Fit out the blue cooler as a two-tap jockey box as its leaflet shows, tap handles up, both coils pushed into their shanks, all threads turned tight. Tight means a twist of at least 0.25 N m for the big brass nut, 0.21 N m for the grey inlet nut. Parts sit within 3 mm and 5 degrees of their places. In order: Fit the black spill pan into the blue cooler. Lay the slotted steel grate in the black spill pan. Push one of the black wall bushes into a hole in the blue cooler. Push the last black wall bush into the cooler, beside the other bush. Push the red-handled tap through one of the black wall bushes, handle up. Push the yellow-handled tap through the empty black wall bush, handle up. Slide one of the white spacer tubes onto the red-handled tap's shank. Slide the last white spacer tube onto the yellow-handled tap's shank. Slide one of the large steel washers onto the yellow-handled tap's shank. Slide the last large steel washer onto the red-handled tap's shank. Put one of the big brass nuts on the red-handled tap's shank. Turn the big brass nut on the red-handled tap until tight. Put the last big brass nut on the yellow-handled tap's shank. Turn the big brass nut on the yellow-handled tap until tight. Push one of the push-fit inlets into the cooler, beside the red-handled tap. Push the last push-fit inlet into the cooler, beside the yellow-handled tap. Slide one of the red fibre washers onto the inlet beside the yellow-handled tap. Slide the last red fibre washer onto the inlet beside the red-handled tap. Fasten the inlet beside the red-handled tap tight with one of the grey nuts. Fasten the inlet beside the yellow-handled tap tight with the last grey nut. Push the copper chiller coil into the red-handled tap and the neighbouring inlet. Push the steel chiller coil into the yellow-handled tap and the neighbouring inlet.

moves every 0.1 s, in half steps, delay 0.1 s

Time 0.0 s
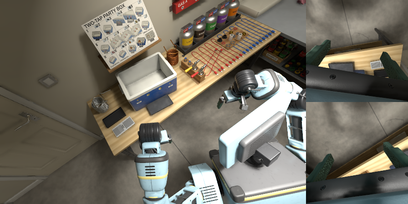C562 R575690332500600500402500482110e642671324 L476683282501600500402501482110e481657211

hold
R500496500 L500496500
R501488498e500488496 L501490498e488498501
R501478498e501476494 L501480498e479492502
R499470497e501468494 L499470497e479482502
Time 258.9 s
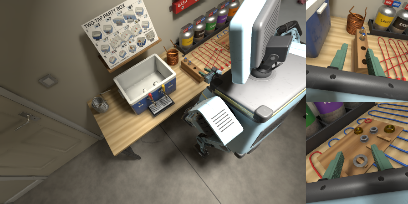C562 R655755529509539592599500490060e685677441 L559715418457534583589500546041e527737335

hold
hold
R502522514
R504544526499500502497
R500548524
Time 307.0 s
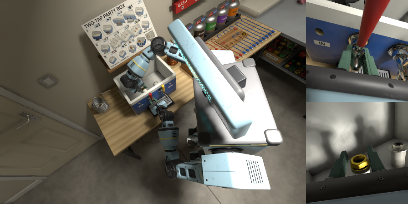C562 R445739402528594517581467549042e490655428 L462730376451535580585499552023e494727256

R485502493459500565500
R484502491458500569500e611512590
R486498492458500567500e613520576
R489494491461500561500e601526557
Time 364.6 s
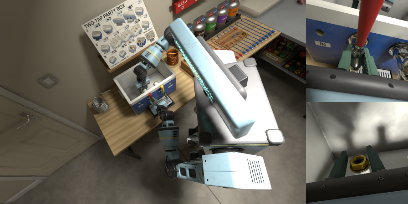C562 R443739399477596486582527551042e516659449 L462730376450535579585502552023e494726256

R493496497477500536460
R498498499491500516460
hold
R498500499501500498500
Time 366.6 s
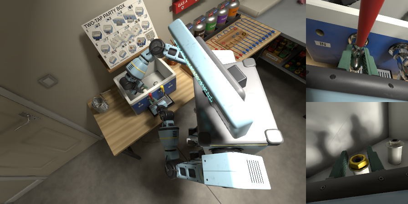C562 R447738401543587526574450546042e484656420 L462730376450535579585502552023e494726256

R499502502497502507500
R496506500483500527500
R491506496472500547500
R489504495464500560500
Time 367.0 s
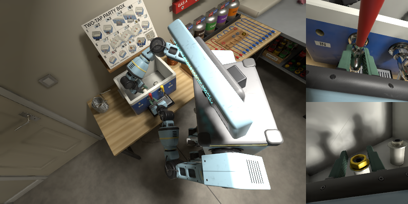C562 R446739401530593519579464549042e491655429 L462730376450535580585502552023e494726256

R486502492459498565500e602502595
R484500493456498568500e611512588
R484498491458500567500
R490498493462500560500
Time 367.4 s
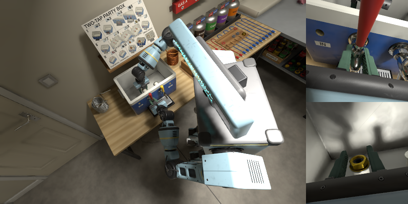C562 R443739399483598490583520552042e513657447 L462730376450535579585502552023e494726256

R492494494470498546460
R495498498485500524460
R498500499495500506466
R498502499499500502500
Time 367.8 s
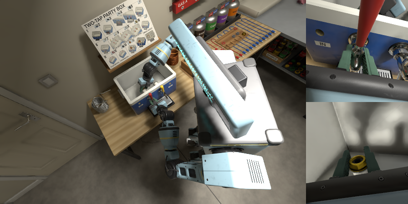C562 R442738398458587474574549546030e523661452 L462730376450535579585502552022e494726256

R500502500505500494500
R504504502517500473500
R506506505531500452500
R510506507538502440500e398466440
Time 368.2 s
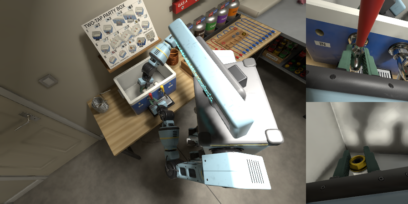C562 R443739398470594481579535549030e515658448 L462730376450535579585502553023e495727256

R512504508542502433500e386468422
R514500508544502432500e385480406
R512498508543502434500e394496399
R510494507538502440500e413510401
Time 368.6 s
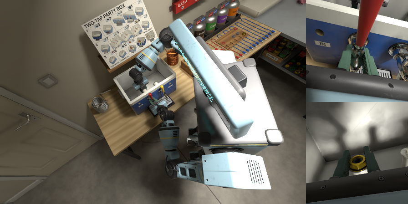C562 R446739401523596514581473551030e492654430 L462730376450535579585502553023e495727256

R507494503530502454500e436516418
R504496502517502477500
R501498498505502494512
hold
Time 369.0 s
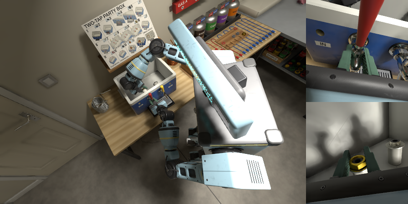C562 R447738401543586527573450546031e484656420 L462730376450535579585502553023e494726256

R500500500
hold
R499502502497500507500
R494504499484500526500
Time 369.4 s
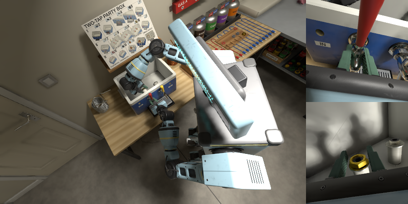C562 R447738401541588526575452546042e485656421 L462730376450535580585502552023e494726256

R491506496472500547500
R489504495464500560500
R486502492459500565500
R484500491456498568500e610514587
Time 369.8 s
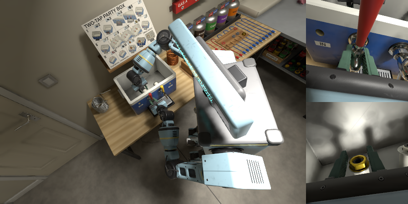C562 R445739400502600502585497552042e502655439 L462730376450535579585502552023e494726256

R486498492457498566500
R488496492462500560500
R492496494470500546460
R495498498485500524460
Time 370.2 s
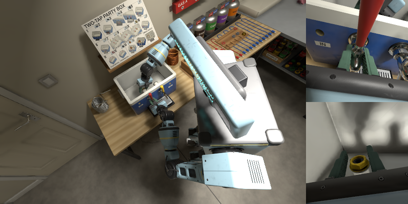C562 R442738398461589476576546546042e522660452 L462730376450535579585502553023e494726256

R498500499497500507460
R498500499499500502490
R500502500503500493490
R503504503517500473490
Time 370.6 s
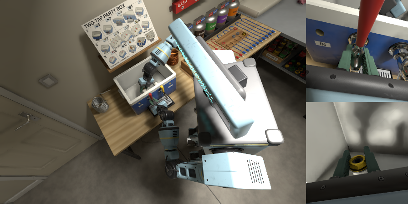C562 R442738398459588475575548546030e523660452 L462730376450535579585502553022e494726256

R508506506531500452500
R510504507538502440500e398466440
R512502508542502433500e386466422
R514500508542502431500e385478406
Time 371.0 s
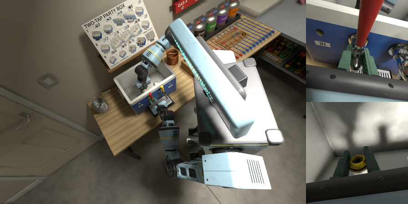C562 R445739400499600499585501553030e503654441 L462730376450535579585502553023e495727256

R512496508542502433500
R510494507538502440500
R507494503530502454500
R504496502517502477500
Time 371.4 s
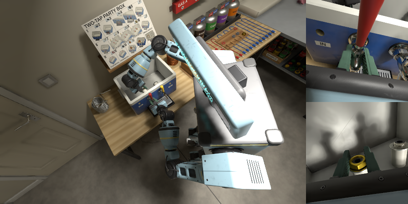C562 R447738401542587526574451546030e485656422 L462730376450535579585502553023e495726256

hold
hold
R499500497500500500512
R499500497498500504500
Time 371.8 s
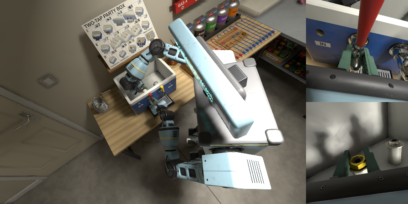C562 R447738401542587526574450546040e484656420 L462730376450535579585502553023e495726256

R496502498488500521500 L499500502499502502500
R492506498475500541500
R490506498463500556500e579486591 L500500500498500504500
R487504494459500565500e598496598
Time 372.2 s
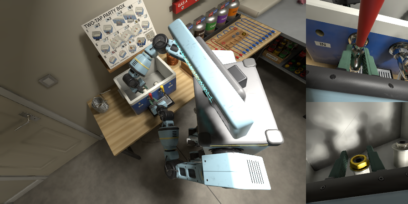C562 R446739400518598511583479551042e494654432 L462730376450535579585504552023e494726256

R484502491458500569500e608512591
R485500489457500566500
R488496492461498561500
R492498494467498553460
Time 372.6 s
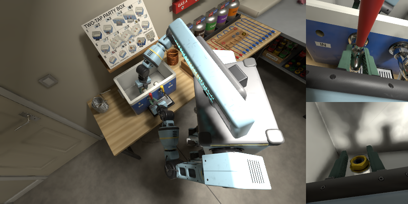C562 R443739398470594482580535549042e517658449 L462730376450535579585504552023e494726256

R495498496479500532460
R498498499492500512463
hold
hold
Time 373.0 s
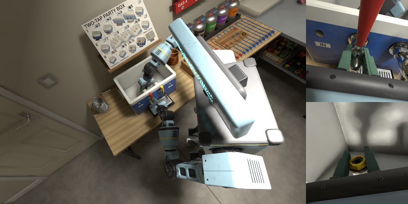C562 R442738398457586474573550546030e524661452 L462730376450535579585504552022e494726256

R500500500
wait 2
R501502503507500485500
R505502504514500474500
R505502504519500469500
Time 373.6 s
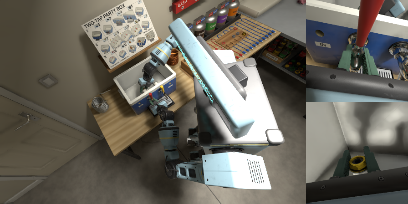C562 R442739398465591478577541548030e520659451 L462730376450535579585504552022e494726256

R505502504519500469500
R506500505519502469500e446478469
R505500504518502471500
R503498503514502478500
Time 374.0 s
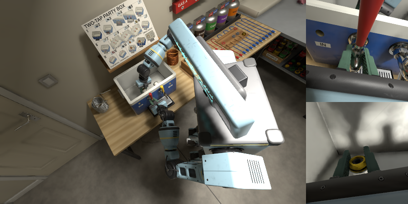C562 R444739399487599491584516552030e509656445 L462730376450534579585504552022e494726256

R501498503508500486500
R501498503505500489500
R501498503505502489500
R501498503505502489500
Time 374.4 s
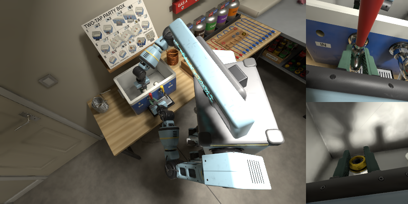C562 R444739399495600497584506553030e505655441 L462730376450534579585504552022e494726256

R501498503507502490500
R501498503507500490500
R501498503505502489500
R501498503505502489500
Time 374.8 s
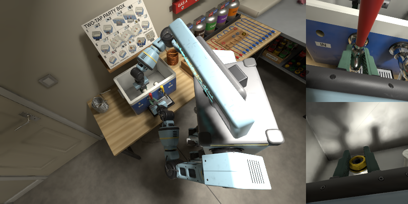C562 R445739400502600502585497553030e501654439 L462730376450534579585504552022e494726256

R501498503505502489500
R501498503507500490500
R501498503507500490500
R503498503510502483500
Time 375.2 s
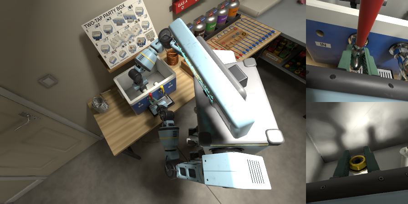C562 R445739400511599507584487553030e498654436 L462730376450535579585504552022e494726256

R505498504515502476500
R503496503514502478500
R501496503509502484500
R500498500507502490500
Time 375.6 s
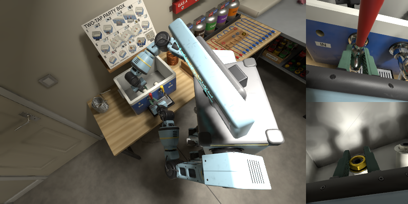C562 R446739401525595516581470551030e491654429 L462730376450535579585504552022e494726256

R500498500506502492500e484496482
R500498500506502492500
R502498501508502488500
R501496503511502481500
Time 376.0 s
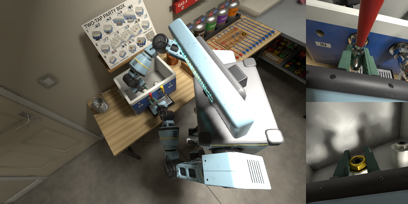C562 R447739401531593519579463550030e488654425 L462730376450535579585504552022e494726256

R504496502515502476500
R502496501509500484500
hold
R498498499501502498500
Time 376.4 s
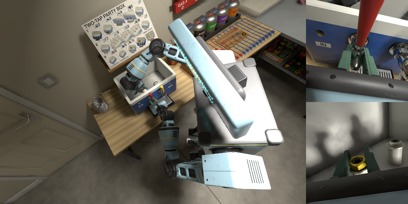C562 R447739401542587526573450546030e484656420 L462730376450535579585504552022e494726256

hold
hold
R500500500500500500500
hold
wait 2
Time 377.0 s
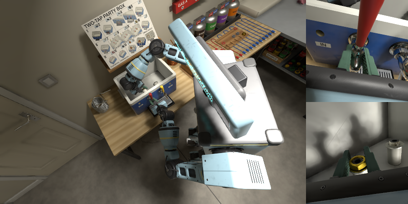C562 R447739401543586527573449546030e484656420 L462730376450535579585504552022e494726256

R500500500500500500512
hold
hold
hold
R500500500499500502500
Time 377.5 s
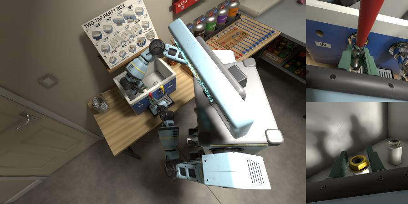C562 R447739401543586527573449546042e484656420 L462730376450535579585504552022e494726256

R495502498490500517500
R491502496476500538500
R487502494466502555500
R485504493460502563500
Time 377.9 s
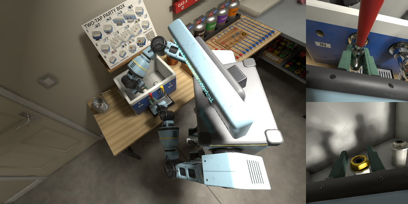C562 R446739401526595516581470551042e493654432 L462730376450535579585504552022e494726256

R484502491458500567500e607508593
R484498491458500569500e614518583
R486494492459500565500e608526567
R490494493464500554460
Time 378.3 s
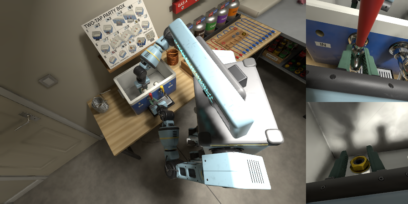C562 R443739399477596486582526550042e516658449 L462730376450535579585504552022e494726256

R495498496477498536460
R496498498491500516462
R496498498498500504500
R498500499
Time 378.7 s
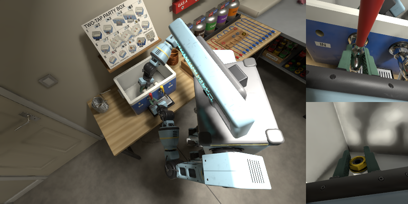C562 R442738398457587474574550545030e524661452 L462730376450535579585504552022e494726256

hold
hold
R502502501508500486500
R505504502516500474500
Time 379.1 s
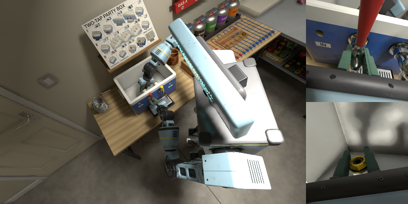C562 R442738398463590477577543548030e522660452 L462730376450535579585504552022e494726256

R505504502519500469500
R505504502519502469500
R505502502520502470500
R505502502520502470500
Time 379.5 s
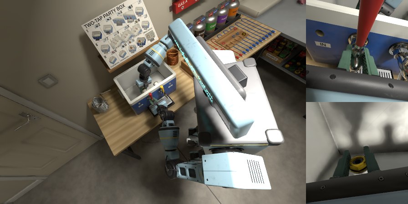C562 R443739399482598489583521552030e512657446 L462730376450534579585504552022e494726256

R505500502518502471500
R505500502518502471500e448484461
R507500503519502469500
R507498503519502469500
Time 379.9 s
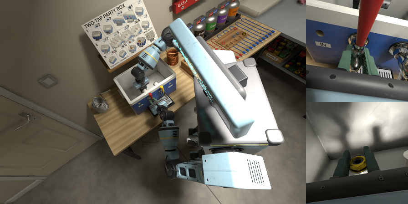C562 R445739400504600502585496553030e501654439 L462730376450535579585504552022e494726256

R507498503519500469500
R505498502518500471500
R505498502520500470500
R505496502520502470500
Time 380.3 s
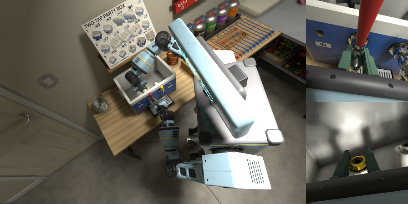C562 R446739401526595516581470550030e491654429 L462730376450535579585504552022e494726256

R505496502518502471500
R506496501517502473500
R503496499512500483500
R501498498
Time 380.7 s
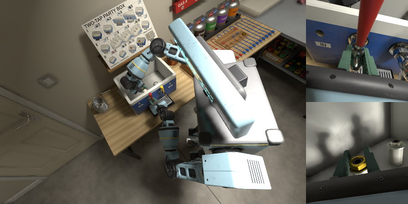C562 R447738402542587526574450546030e484657420 L462730376450535579585504552022e494726256

Re496494494
hold
hold
R501500498500500500512
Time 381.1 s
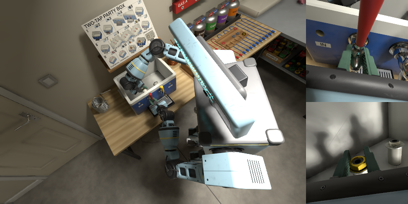C562 R447738402542587526574450546030e484656420 L462730376450535579585504552022e494726256

hold
hold
hold
R500500500499500502500
R496502498486500520500
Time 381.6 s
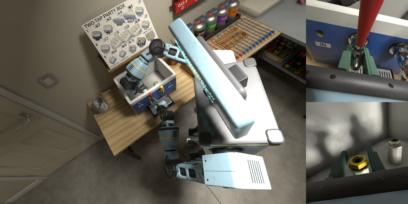C562 R447738401542587526574450546042e484656420 L462730376450535579585504552022e494726256

R491506496475500541500
R489504495465500557500
R488504492459500565500
R486500492456500568500e609510594
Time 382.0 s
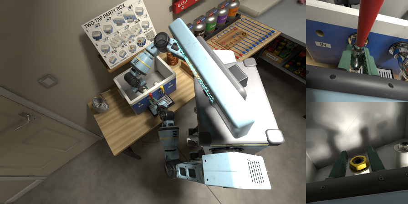C562 R445739400512599508584486552042e500655438 L462730376450535579585504552022e494726256

R485498489456500568500e611520579
R487496490461500561500
R490494493468500551460
R495496496481498531460
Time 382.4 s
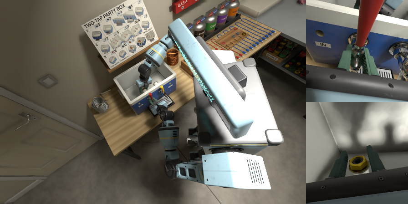C562 R443739398466592479578540548042e521659451 L462730376450535579585504552022e494726256

R498498499492500512460
R498500499497500501469
R498500499500500500500
hold
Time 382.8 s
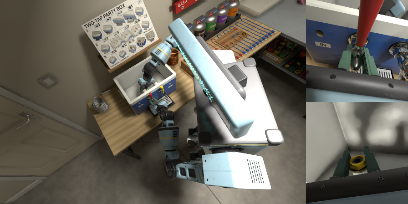C562 R442738398458587474574550546030e524660452 L462730376450535579585504552022e494726256

hold
R502504501508500488500
R503504503515500476500
R505504504518500471500
